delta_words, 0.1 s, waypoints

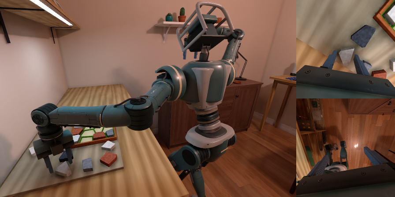R 332 102 1180, 0 100 0, 85 0 53, 110. L -329 419 414, 0 100 0, 74 0 68, 53. Base. Camera 462, 0 36 93, 100 1 0

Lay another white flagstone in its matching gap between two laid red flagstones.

R right 0 L down 9 near 1 tipaway 0 close 8 B500500500
